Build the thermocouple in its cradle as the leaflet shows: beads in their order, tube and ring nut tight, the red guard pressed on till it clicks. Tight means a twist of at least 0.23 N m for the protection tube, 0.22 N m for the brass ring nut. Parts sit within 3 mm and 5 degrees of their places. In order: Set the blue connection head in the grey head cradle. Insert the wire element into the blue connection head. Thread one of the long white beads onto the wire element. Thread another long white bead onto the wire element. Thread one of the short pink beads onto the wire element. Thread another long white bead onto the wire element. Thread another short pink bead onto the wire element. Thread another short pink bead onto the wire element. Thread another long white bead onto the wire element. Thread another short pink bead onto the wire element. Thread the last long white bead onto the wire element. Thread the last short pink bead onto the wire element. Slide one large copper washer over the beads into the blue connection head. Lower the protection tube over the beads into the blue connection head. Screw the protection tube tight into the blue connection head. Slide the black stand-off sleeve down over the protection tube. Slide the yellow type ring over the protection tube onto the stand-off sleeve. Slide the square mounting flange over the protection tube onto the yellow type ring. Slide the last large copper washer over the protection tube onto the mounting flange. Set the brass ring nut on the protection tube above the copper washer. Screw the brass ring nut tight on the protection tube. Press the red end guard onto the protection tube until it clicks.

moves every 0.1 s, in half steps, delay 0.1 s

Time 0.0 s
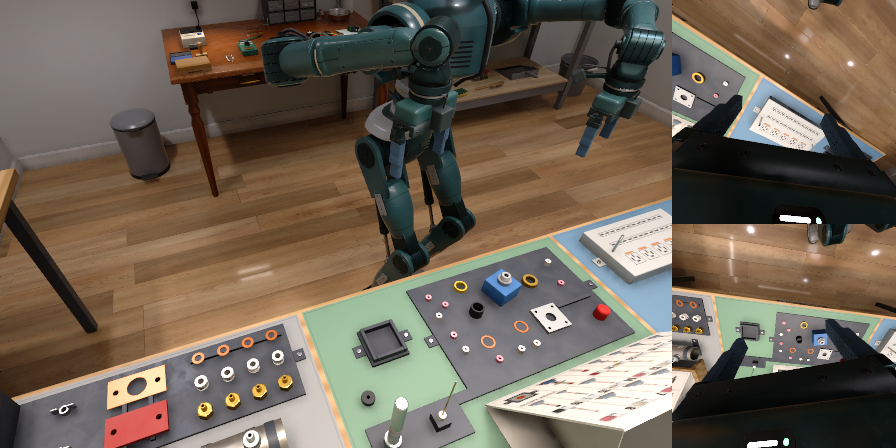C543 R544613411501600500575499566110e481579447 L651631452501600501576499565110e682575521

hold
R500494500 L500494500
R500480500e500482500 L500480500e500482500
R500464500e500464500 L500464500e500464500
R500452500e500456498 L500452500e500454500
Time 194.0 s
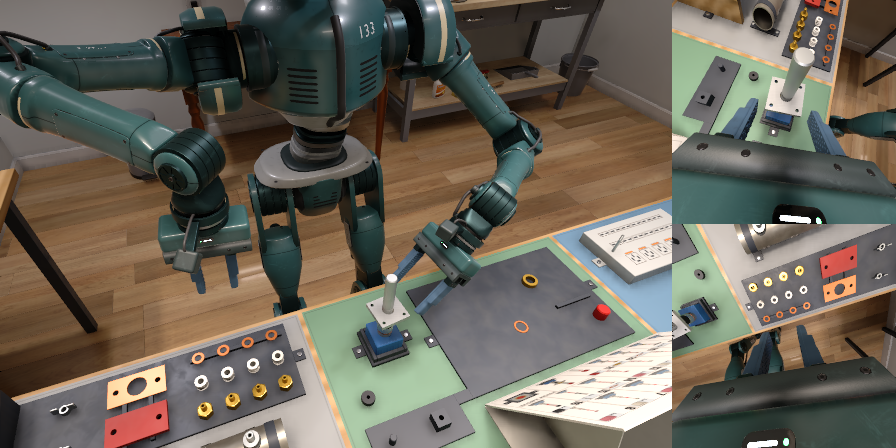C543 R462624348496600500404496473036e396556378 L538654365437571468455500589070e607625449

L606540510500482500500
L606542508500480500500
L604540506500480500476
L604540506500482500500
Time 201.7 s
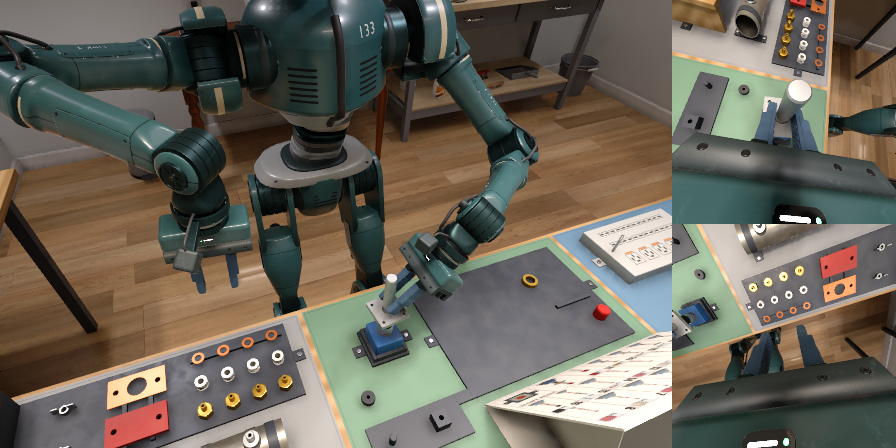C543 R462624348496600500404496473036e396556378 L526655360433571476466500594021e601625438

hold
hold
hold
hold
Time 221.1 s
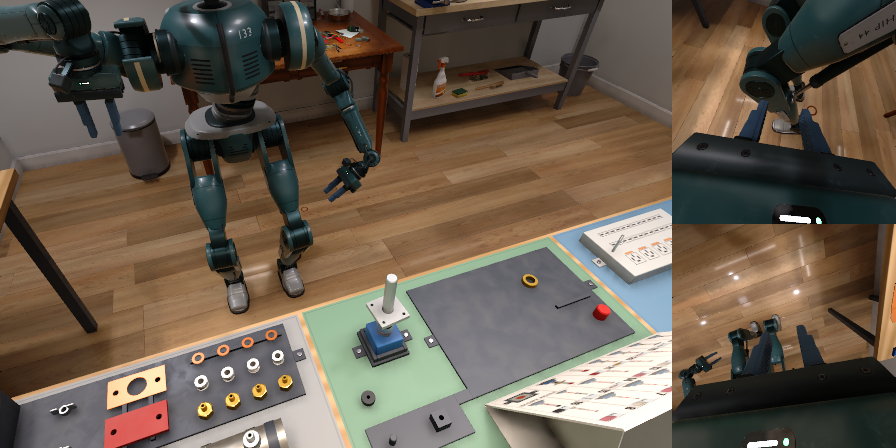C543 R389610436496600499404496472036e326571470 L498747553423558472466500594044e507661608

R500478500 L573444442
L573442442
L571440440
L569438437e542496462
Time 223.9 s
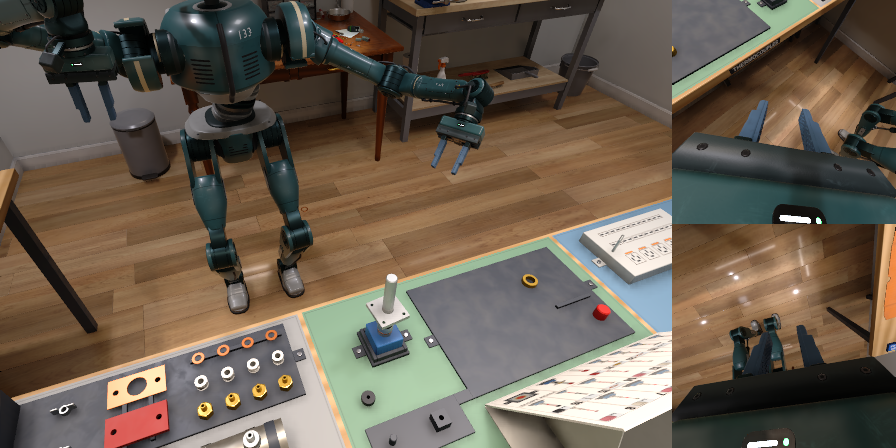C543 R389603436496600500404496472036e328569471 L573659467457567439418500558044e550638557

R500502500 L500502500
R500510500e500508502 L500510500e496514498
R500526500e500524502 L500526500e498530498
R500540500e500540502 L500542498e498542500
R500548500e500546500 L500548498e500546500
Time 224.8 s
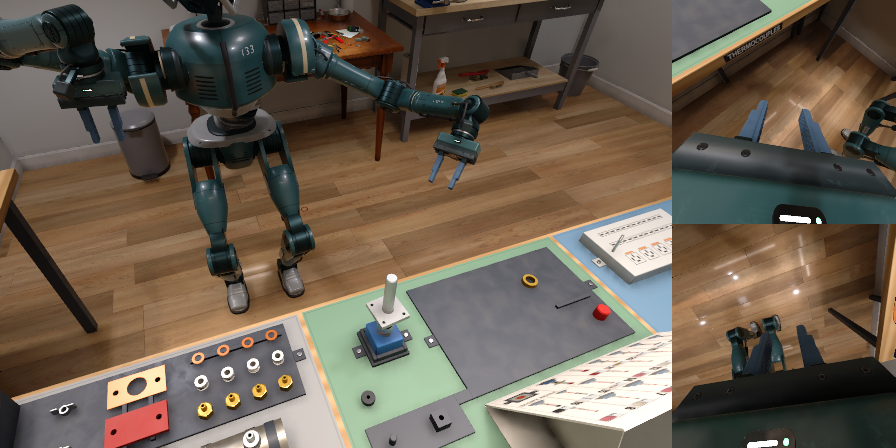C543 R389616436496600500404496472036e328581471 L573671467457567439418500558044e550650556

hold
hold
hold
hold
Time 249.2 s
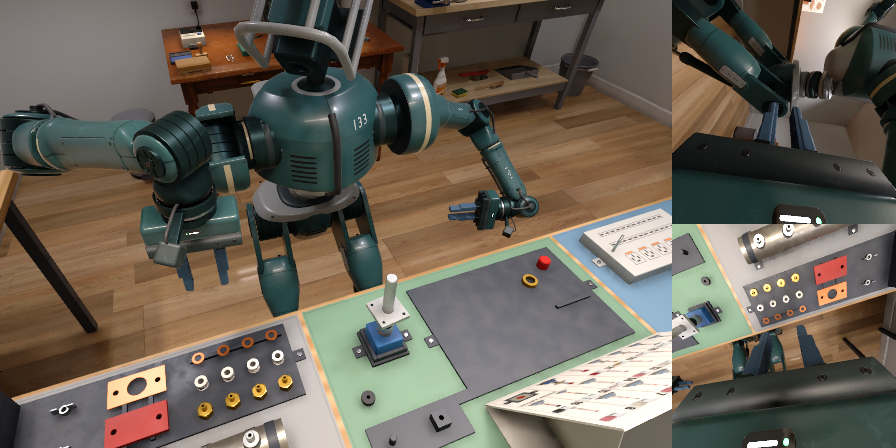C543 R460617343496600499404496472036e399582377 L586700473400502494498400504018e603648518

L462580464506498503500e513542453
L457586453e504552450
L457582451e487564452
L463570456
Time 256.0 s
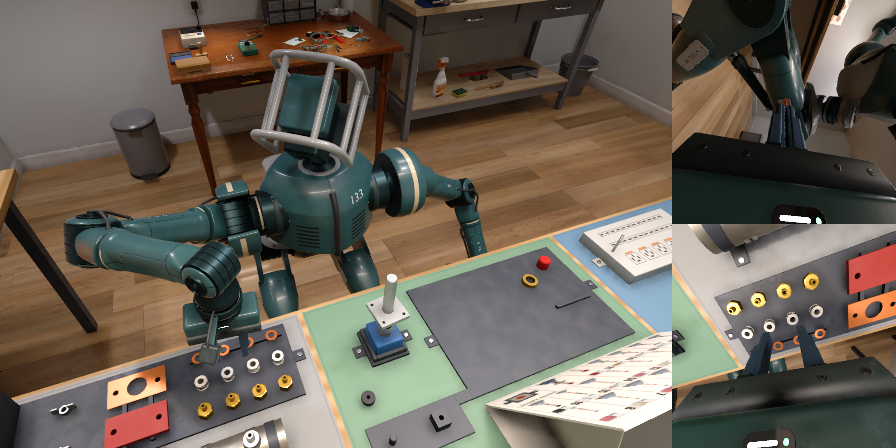C543 R460665343496600500404496472036e399630377 L574769468400499493501400500001e604708507

R500490500e500490500 L500490500e498492502
R500482500e500482500 L500484500e498484500
R500476500e500474500 L500478500e498476500
R500472500e500470500 L500470500e500470500
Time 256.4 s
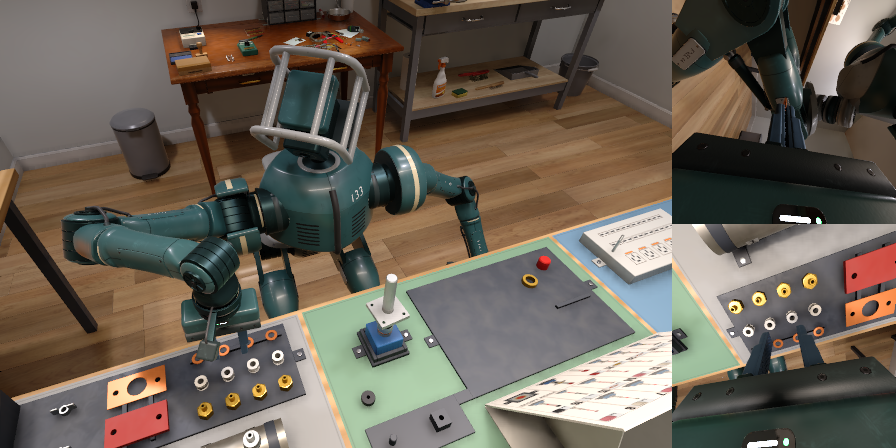C543 R460662343496600499404496472036e399628377 L574766468400499493501400500001e604706508

R500464500e500464500 L500462500e500462500
R500458500e500458500 L500456500e500456500
R500452500e502454500 L500452500e502452502
R500448500e502454500 L500450500e504450504
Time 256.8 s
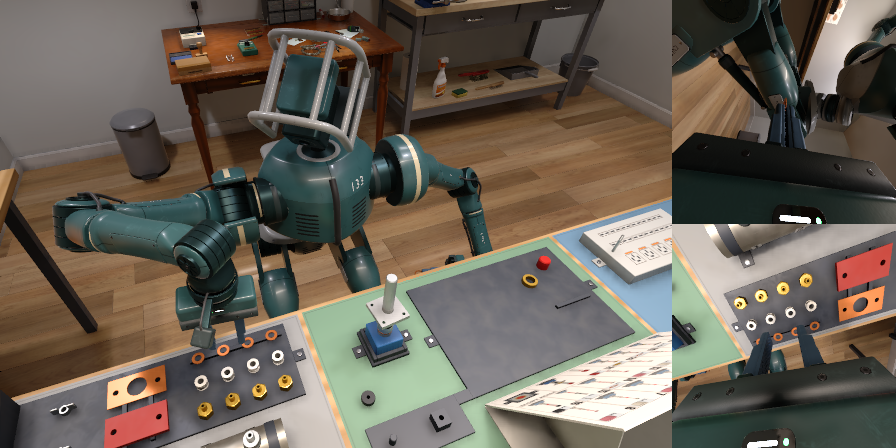C543 R460654343496600500404496472036e399620377 L574757468400499493501400500001e604698508

R500454500e502458500 L500454500e502456502
R500458500e500460500 L500458500e500458502
R500462500e500460500 L500462500e498462500
R500462500e500460500 L500462500e500462498
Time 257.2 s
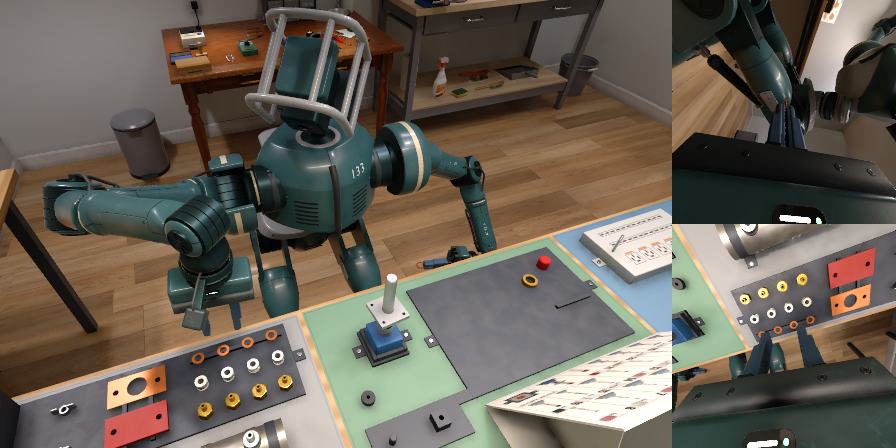C543 R460644343496600500404496472036e399611378 L574747468400499493501400500001e604688508

R500460500e500460500 L500460500e500460500
R500460500e500462500 L500460500e500460500
R500460500e500460500 L500460502e500460500
R500460500e500460500 L500460500e500460500
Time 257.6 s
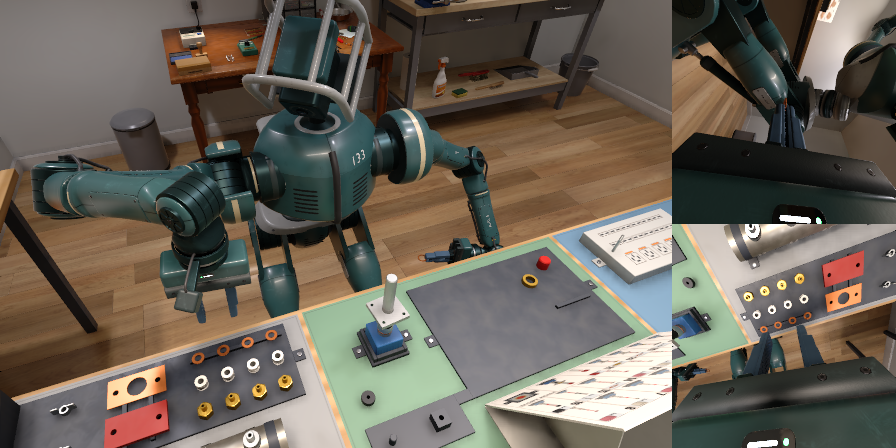C543 R460635343496600500404496472036e399602378 L574739468400499493501400500001e604679508

R500462500e500460500 L500462500e500462500
R500462500e500462500 L500462500e500462500
R500462500e500462500 L500462500e500462500
R500462500e500462500 L500462500e500462500
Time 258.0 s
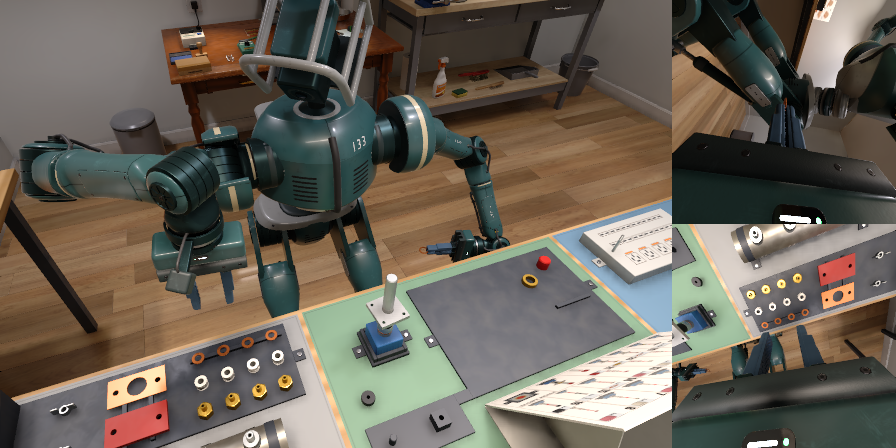C543 R460626343496600500404496472036e399594378 L574730468400499493501400500001e605671508

R500462500e500462500 L500460500e500460500
R500460500e500460500 L500460500e500460500
R500462500e500460500 L500462500e500462500
R500462500e500460500 L500462500e500462500
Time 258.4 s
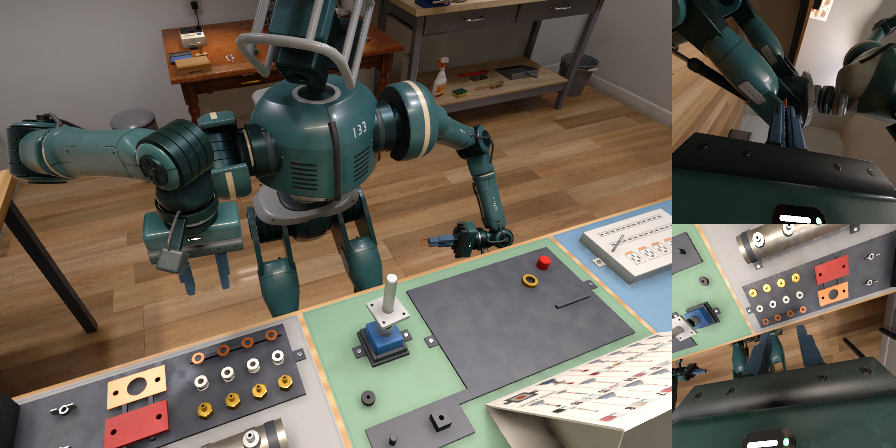C543 R460618343496600500404496472036e399585378 L574721468400499493501400500001e605662508

R500462500e500462498 L500462500e500462500
R500460500e500462498 L500462500e500462500
R500462500e500462500 L500462500e500462500
R500462500e500462500 L500462500e500462500
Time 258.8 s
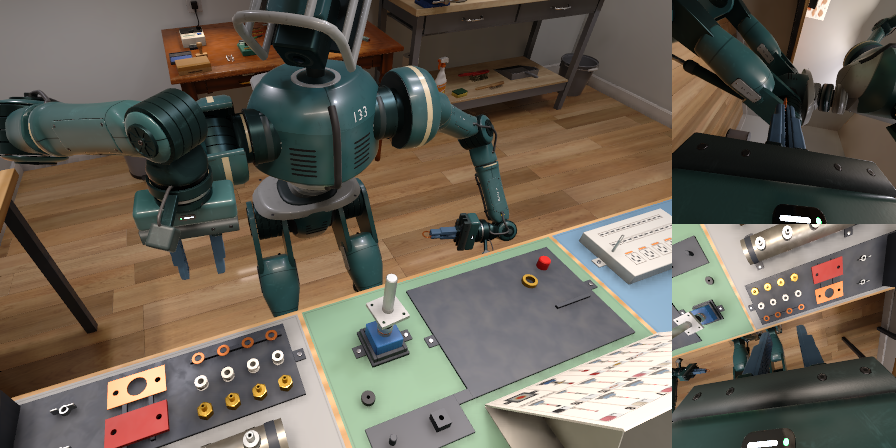C543 R460610343496600500404496472036e399577377 L574713468400499493501400500001e605654508

R500462500e500462500 L500462500e500462500
R500462500e500462500 L500462500e498462500
R500462500e500460500 L500460500e500460500
R500460500e500460500 L500458500e500458500
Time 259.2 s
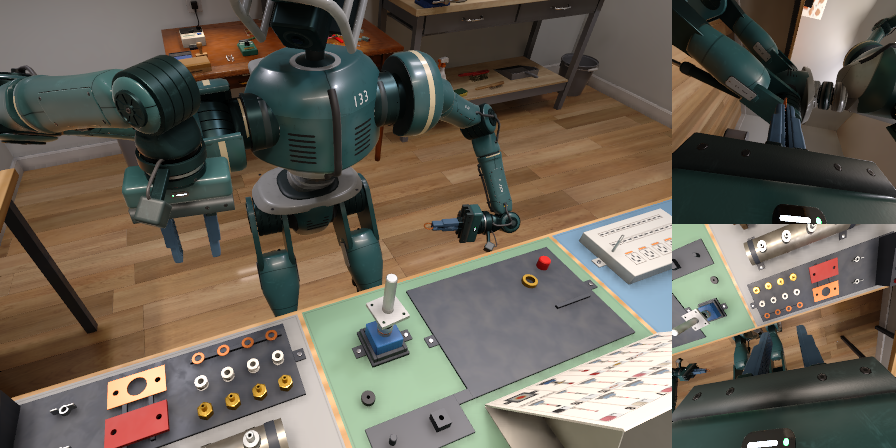C543 R460601343496600500404496472036e399568378 L574705468400499493501400500001e604645508

R500458500e500458500 L500460500e500460500
R500460500e500460500 L500462500e498462500
R500462500e500460500 L500462500e498462500
R500462500e500460500 L500460500e500460500
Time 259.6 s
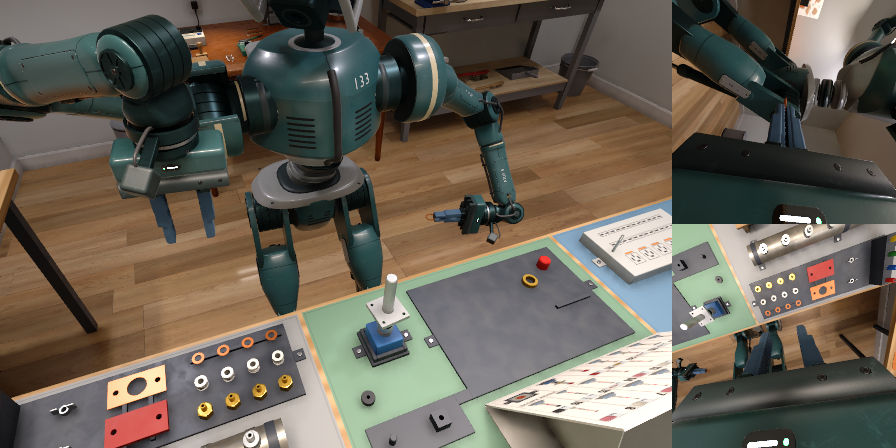C543 R460592343496600500404496472036e399560378 L574696468400499493501400500001e604637508

R500460500e500460500 L500460500e500460500
R500460500e500460500 L500460500e500460500
R500458500e500460500 L500458500e500458500
R500460500e500460500 L500458500e500458500
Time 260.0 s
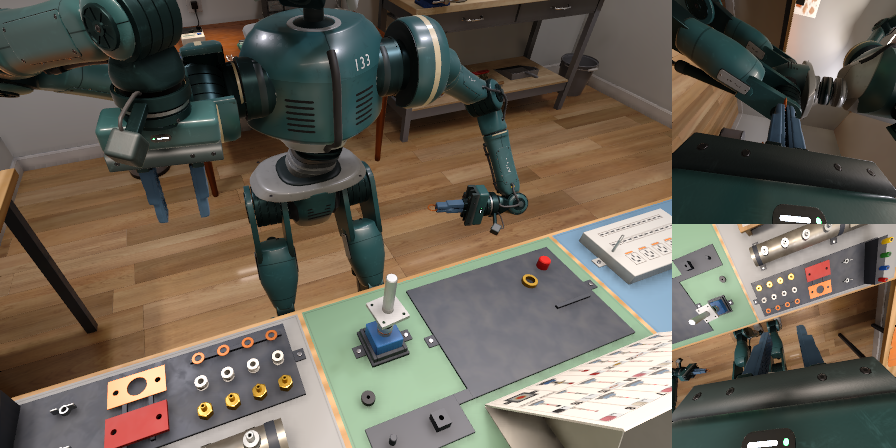C543 R460584343496600500404496472036e399551378 L574687468400499493501400500001e604628508

R500462500e500460500 L500462500e498462498
R500468500e498462500 L500468500e496468496
R500476500e498468500 L500476500e494474495
R500484500e498478500 L500482500e496482498
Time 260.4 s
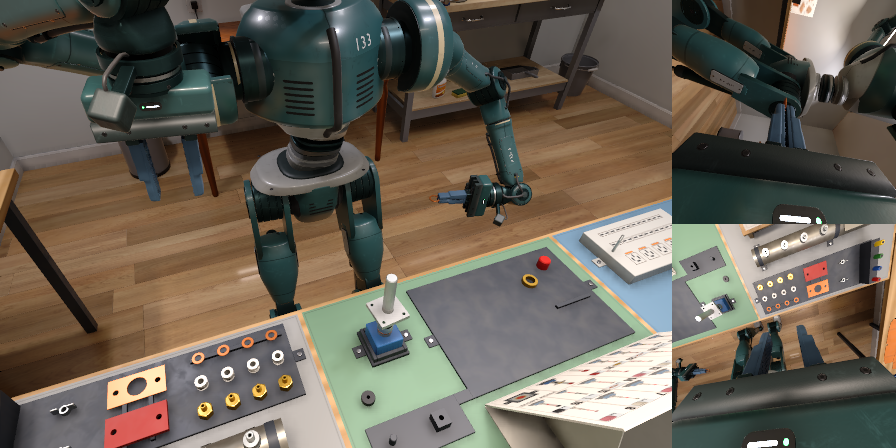C543 R460576343496600499404496472036e399542377 L574680468400499493501400500001e604620508

R500490500 L500490500e500488500
R500494500
L500498500
hold
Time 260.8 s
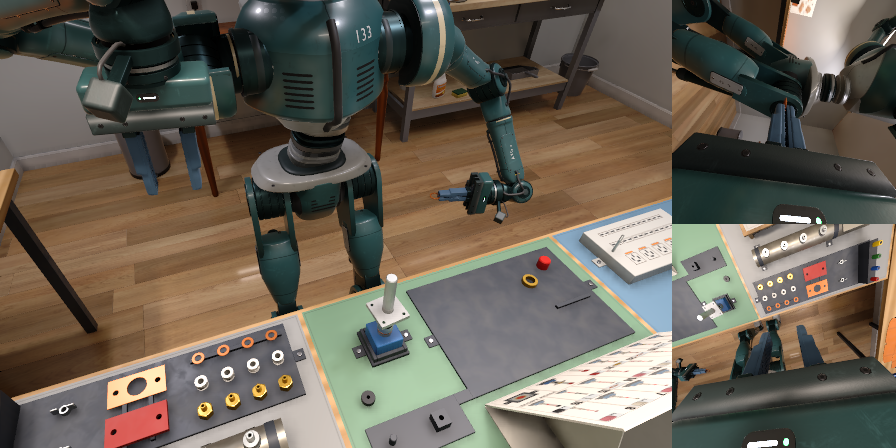C543 R460574343496600500404496472036e399539377 L574678468400499493501400500001e604617508

hold
L501480490
L504460478
L508436465
L512420451
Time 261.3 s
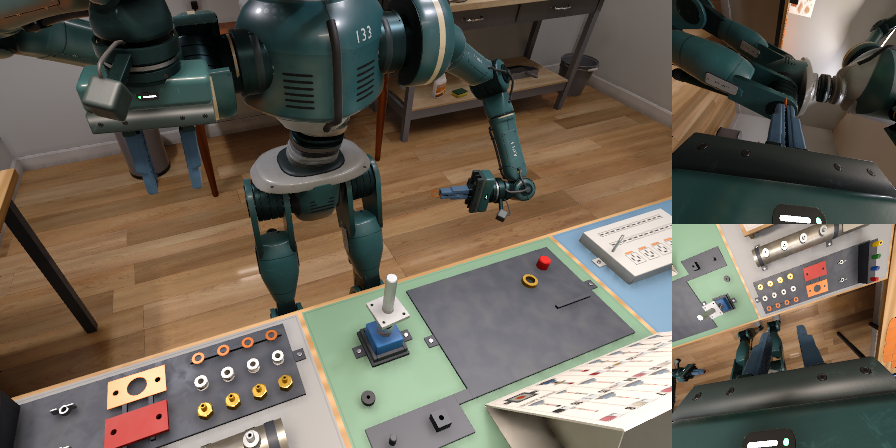C543 R460574343496600500404496472036e399539377 L574674465400499493501400500001e606614508

L511418435
L512430425500500500500
L511452419501496490500
L512476415504492478500
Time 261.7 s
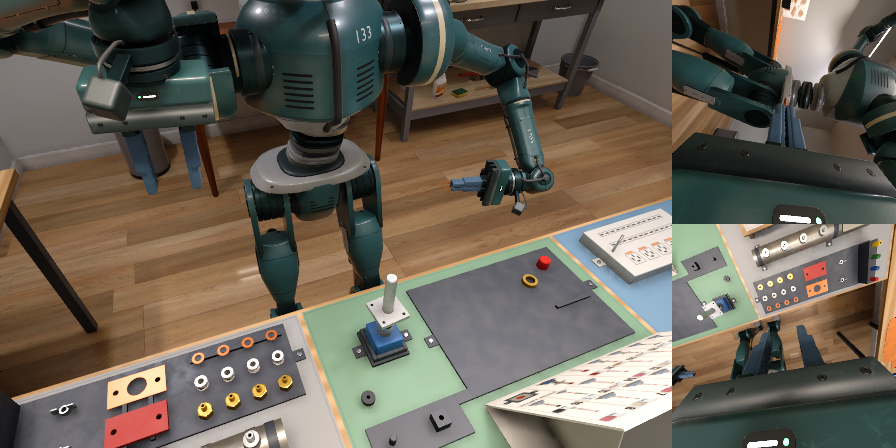C543 R460574343496600500404496472036e399539377 L577658452400500493500400500001e612606506

L512496407505490470500
L514510397506488468500
L512516393506488468500
L512518391505488470500
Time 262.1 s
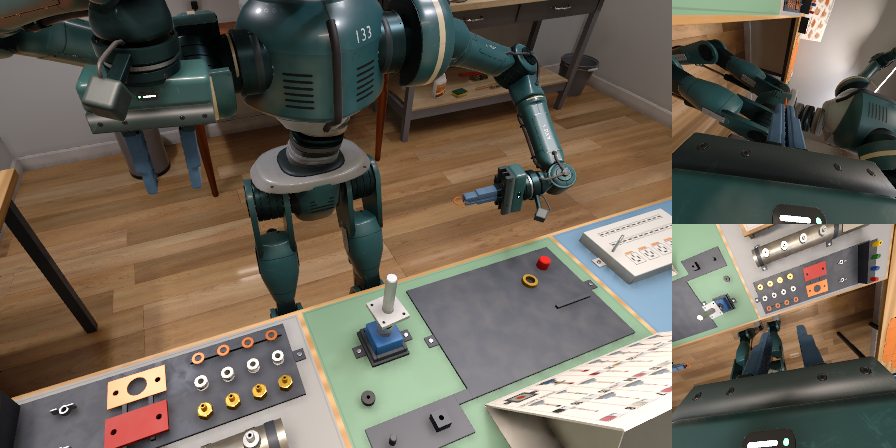C543 R460574343496600499404496472036e399539377 L579656432403520488480402496001e616605500

L514520391505488470500
L516520389506488468500
L516518391506488468500
L516518391506488468500
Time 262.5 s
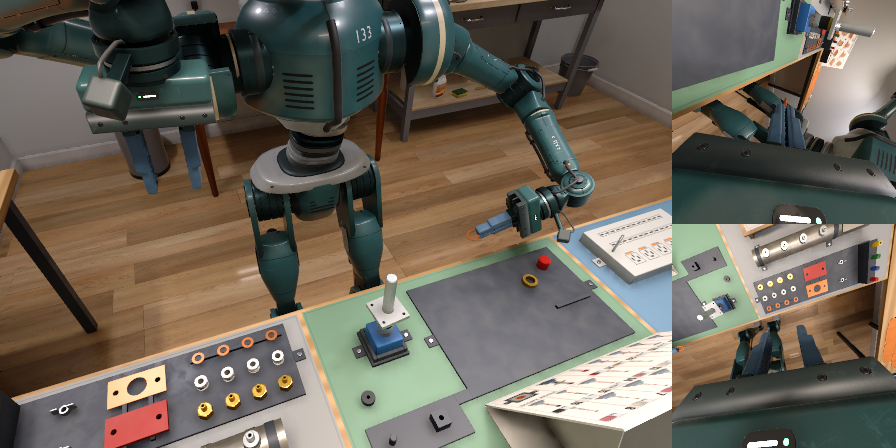C543 R460574343496600499404496472036e399539377 L582660408411542482459409490001e617613488

L516520397506488468500
L515522405505488470500
L512528427504492478500
L507538453501496488500
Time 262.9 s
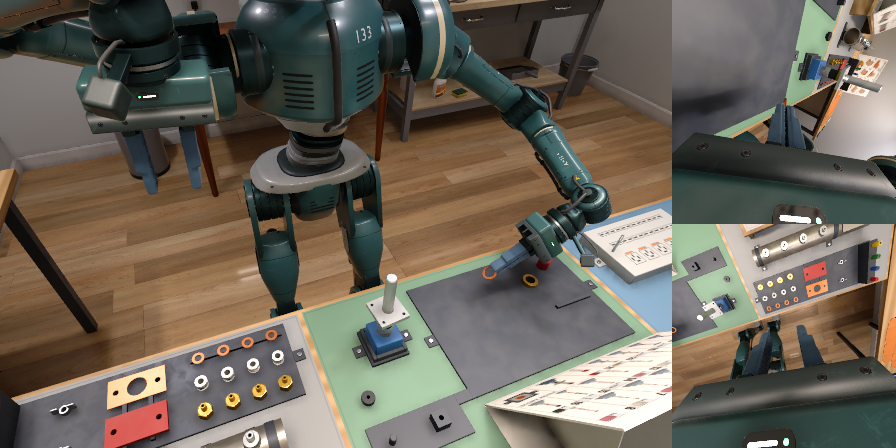C543 R460574343496600499404496472036e399539377 L585664386425562478441421482001e616618472

L505552476501498494500
L503560490
L500556496
L500546500
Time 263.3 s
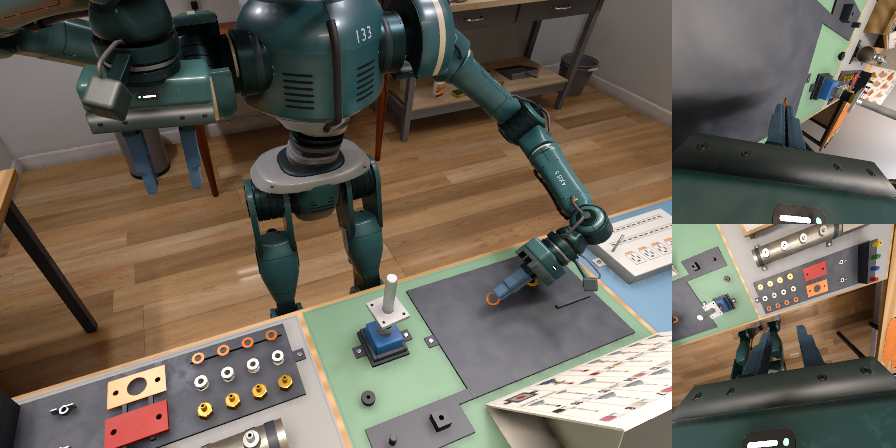C543 R460574343496600499404496472036e399539377 L586675379429566477437425480001e613623464

L500530502
L500516500
L500508500
L500504500500500500512
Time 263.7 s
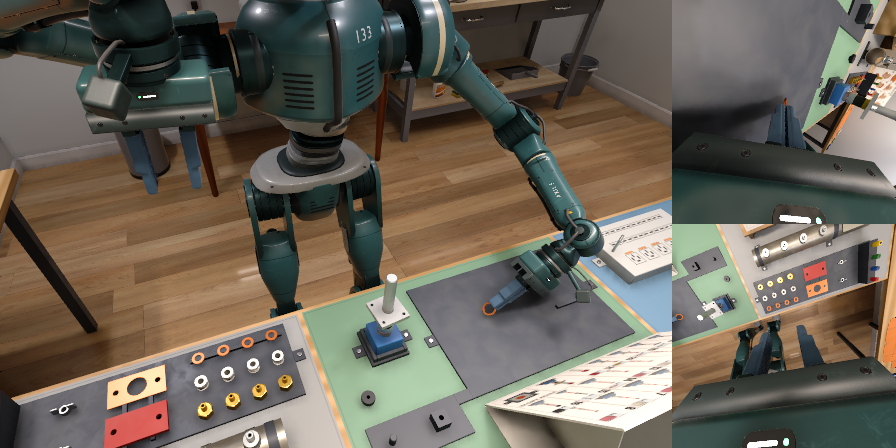C543 R460574343496600500404496472036e399539377 L586682379429566477437425480001e611625462

hold
hold
hold
hold
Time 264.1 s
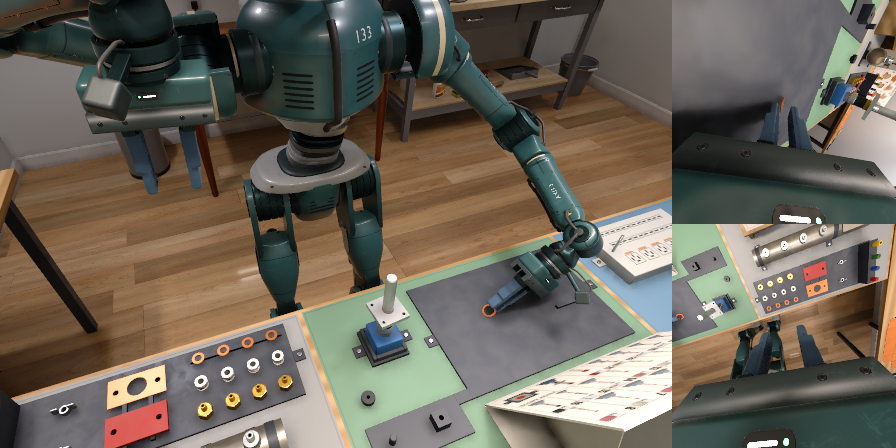C543 R460574343496600500404496472036e399539377 L586683379429566477437425480013e610625462

hold
L510500503
L517500506
L521494506
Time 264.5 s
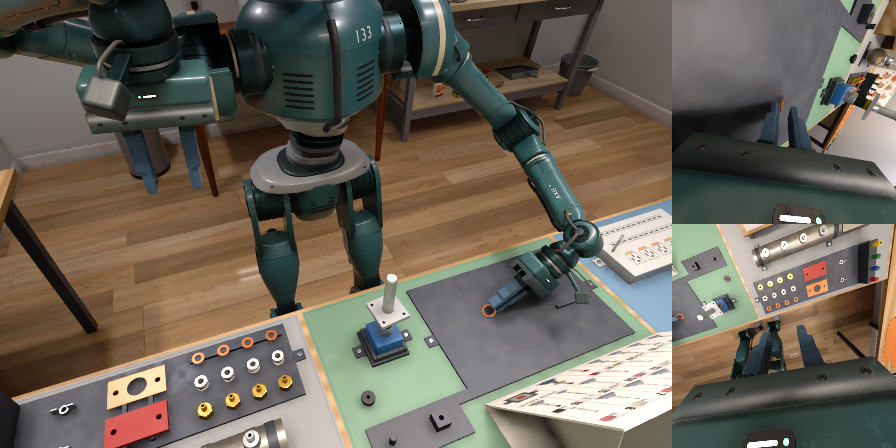C543 R460574343496600500404496472036e399539377 L586682379429566477437425480013e611625462

L517486506500500500533
L513468506498500498500
L508456505494504497500
L504468502489510493500
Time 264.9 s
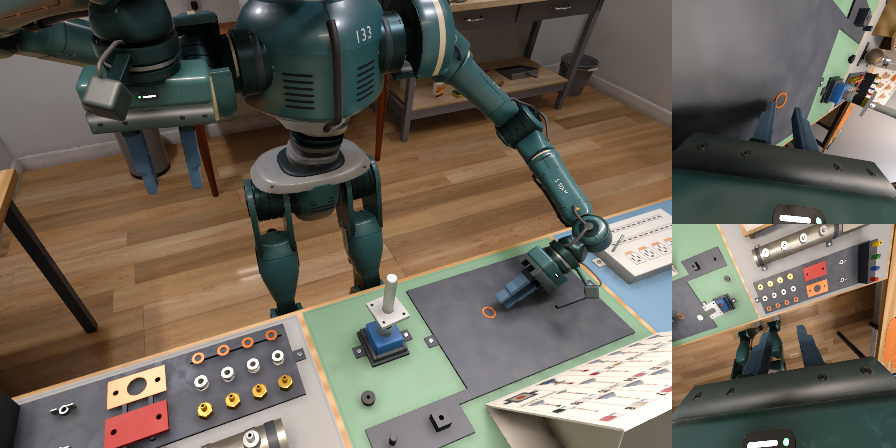C543 R460574343496600500404496472036e399539377 L590679380429567477436425480028e612623464

L500486500481516488500
L498498498475520485500
L496500498474522485500
L496498498474522485500
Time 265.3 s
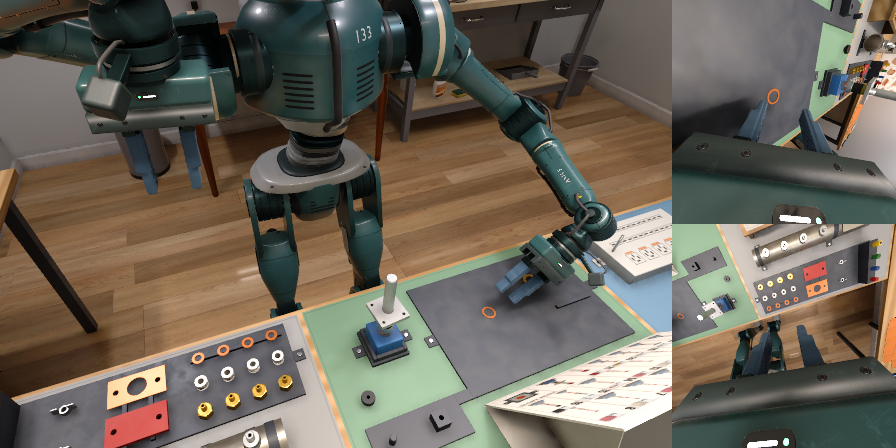C543 R460574343496600500404496472036e399539377 L591675380432569475429429497046e614621466

L496498500474520485500
L496500500474520485500
L496500498475520485500e495506509
L496500498476522483500
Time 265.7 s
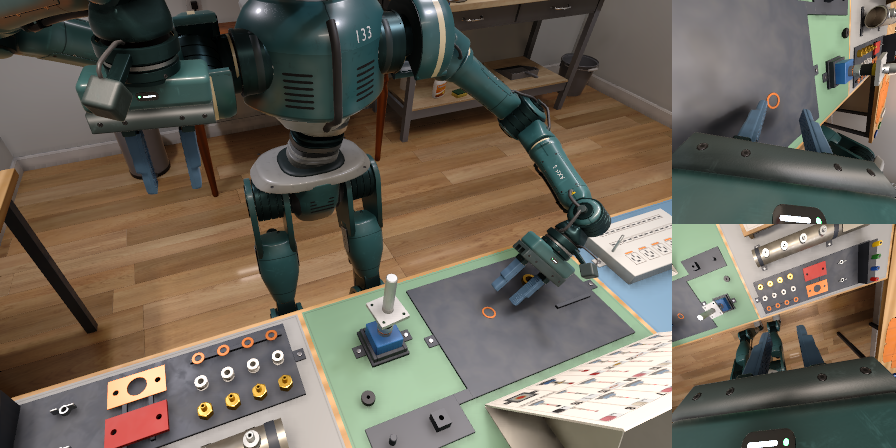C543 R460574343496600500404496472036e399539377 L590675380436571471424440523046e614621469

L492502497474522483500
L494500497474520485500
L494500497475520485500
L494500497475520485500
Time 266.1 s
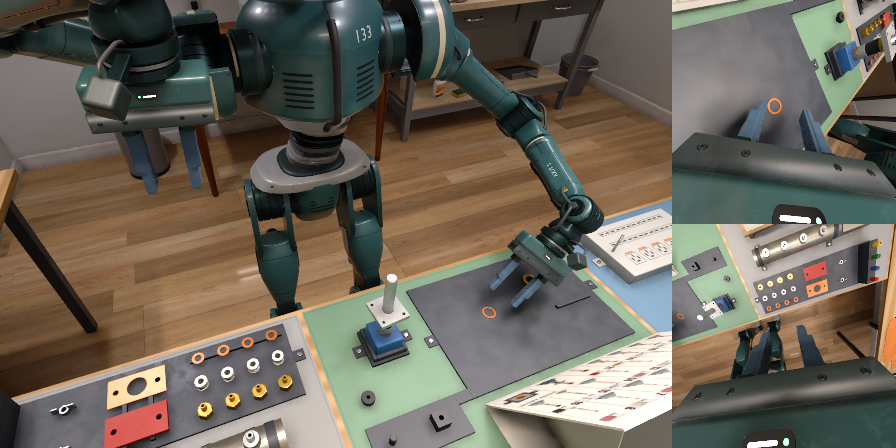C543 R460574343496600500404496472036e399539377 L588675379439572467423455545046e613622471

L494500497474522485500
L494500497474522485500
L496500498474520485500
L496502498474520485500
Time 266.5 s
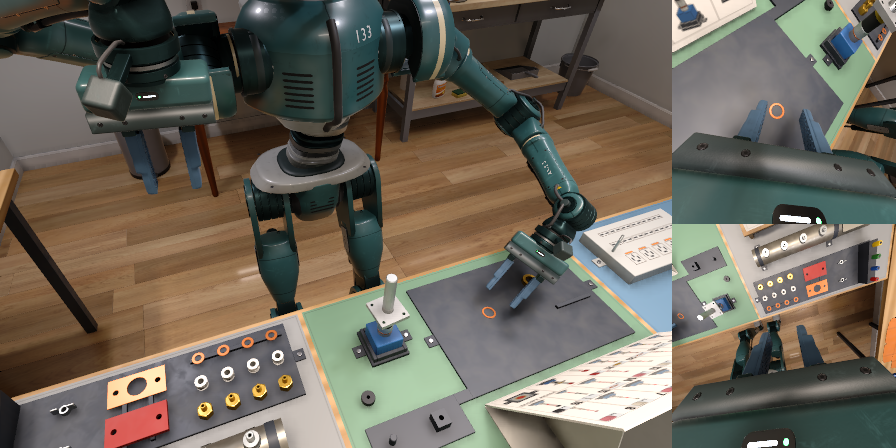C543 R460574343496600500404496472036e399539377 L587675379442572463428475564046e613622473

L496502498475520485500
L494504497479518486500
L494506499485514490500
L496510500491508495500
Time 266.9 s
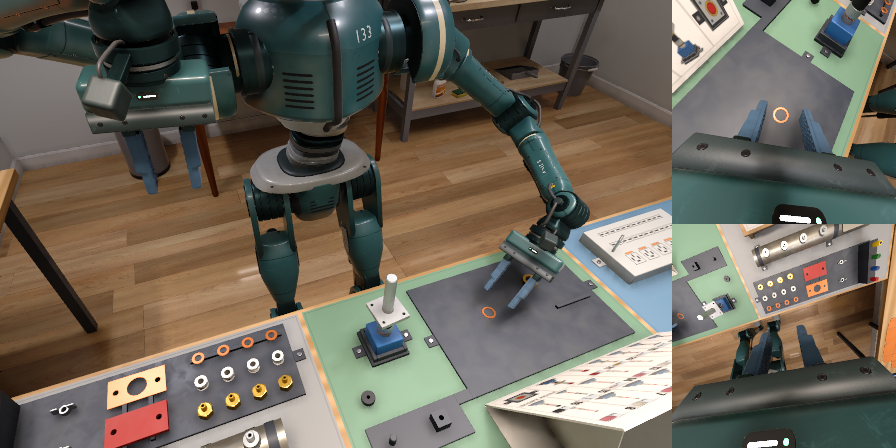C543 R460574343496600500404496472036e399539377 L586675378444571458436495577046e613622475

L498512500
L498510500
L500506500
hold
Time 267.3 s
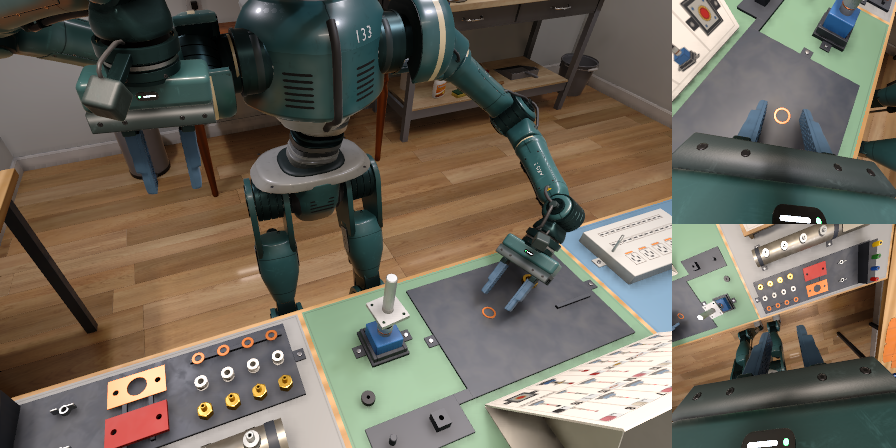C543 R460574343496600500404496472036e399539377 L586677378444570457439500579046e612623476

hold
hold
L494514497500500500492
L489528495
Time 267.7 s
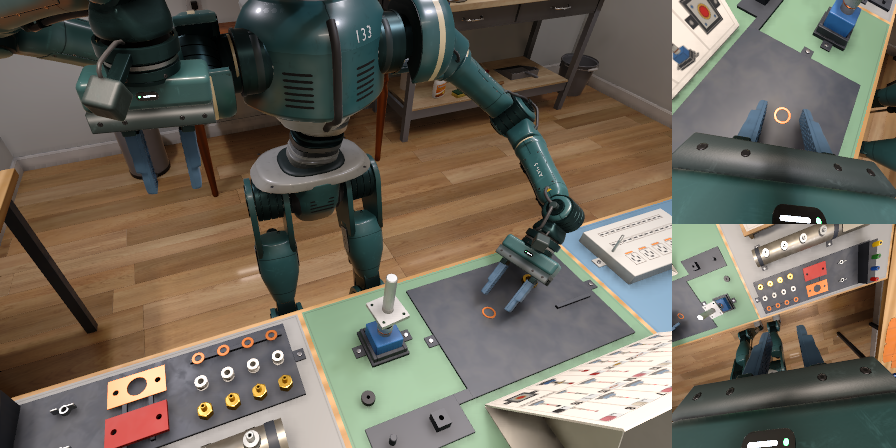C543 R460574343496600500404496472036e399539377 L586678378444570457439500579046e612624476

L489534495
L492530495
L496522498
L498512500
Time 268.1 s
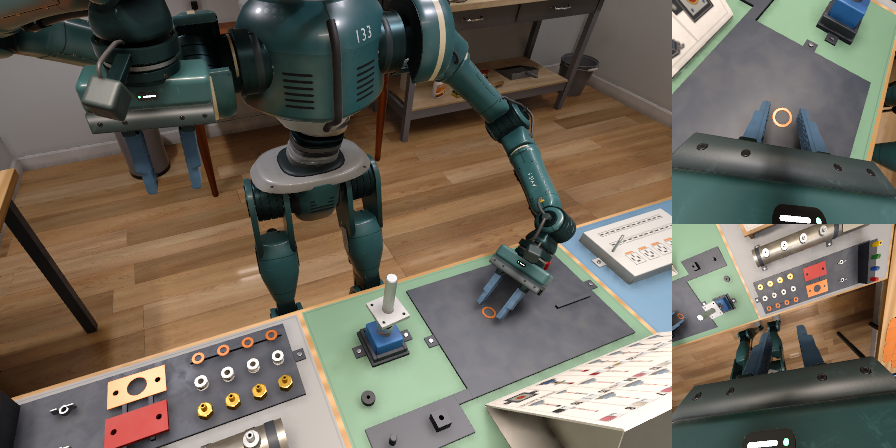C543 R460574343496600500404496472036e399539377 L583684377444570457439500579038e609627474

L500506500
L500504500
hold
L500504500502500500483
hold
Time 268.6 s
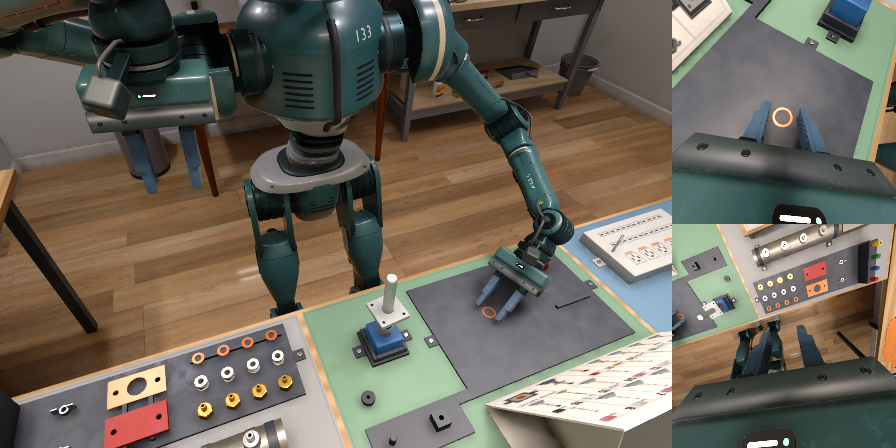C543 R460574343496600499404496472036e399539377 L583685377444570457439500579038e609627473

hold
L504504498498498498500
hold
hold
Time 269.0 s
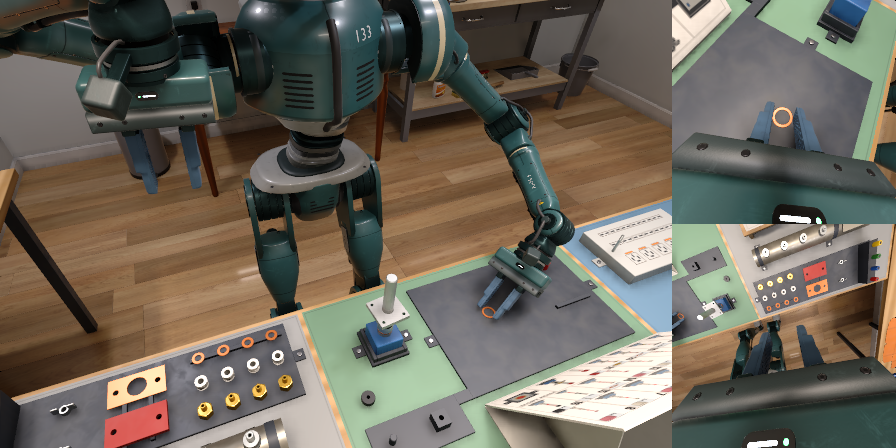C543 R460574343496600500404496472036e399539377 L583685377443570457439499579028e609627473

L500484500500500500492
L496460500
L479432494500504500500
L459416489500508500500
